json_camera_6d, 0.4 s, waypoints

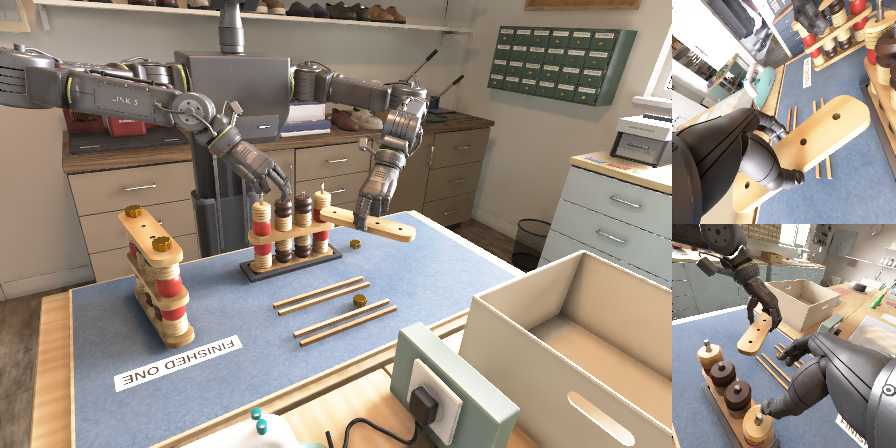R -130 -72 791, 22 63 75, 82 30 -49, 57, tips 13 4 105, 20 74 106, 6 74 106, -8 34 53, -18 33 47. L 65 -8 819, -8 88 47, 45 -39 81, 44, tips 13 -11 105, 20 -67 105, 6 -68 105, -8 -35 47, -18 -35 43. Base. Camera 526, 5 -89 -45
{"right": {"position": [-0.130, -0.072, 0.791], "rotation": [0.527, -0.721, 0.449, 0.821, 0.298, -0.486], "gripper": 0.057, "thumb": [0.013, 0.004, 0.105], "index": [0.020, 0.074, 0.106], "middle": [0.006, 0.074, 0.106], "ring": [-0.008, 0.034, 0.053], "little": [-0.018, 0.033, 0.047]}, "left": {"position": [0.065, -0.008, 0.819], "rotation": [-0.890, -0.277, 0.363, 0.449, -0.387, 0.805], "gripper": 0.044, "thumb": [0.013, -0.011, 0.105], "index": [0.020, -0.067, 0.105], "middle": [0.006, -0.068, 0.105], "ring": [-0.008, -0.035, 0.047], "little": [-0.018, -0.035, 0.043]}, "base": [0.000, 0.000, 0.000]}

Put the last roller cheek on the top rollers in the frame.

{"right": {"position": [-0.156, 0.025, 0.752], "rotation": [0.650, -0.668, 0.362, 0.704, 0.349, -0.618], "gripper": 0.058, "thumb": [0.013, 0.003, 0.105], "index": [0.020, 0.075, 0.106], "middle": [0.006, 0.075, 0.106], "ring": [-0.008, 0.034, 0.055], "little": [-0.017, 0.033, 0.050]}, "left": {"position": [0.004, -0.049, 0.817], "rotation": [-0.995, -0.084, -0.052, -0.008, -0.454, 0.891], "gripper": 0.029, "thumb": [0.017, -0.043, 0.096], "index": [0.019, -0.050, 0.102], "middle": [0.005, -0.051, 0.101], "ring": [-0.009, -0.036, 0.047], "little": [-0.018, -0.034, 0.043]}, "base": [0.000, 0.000, 0.000]}
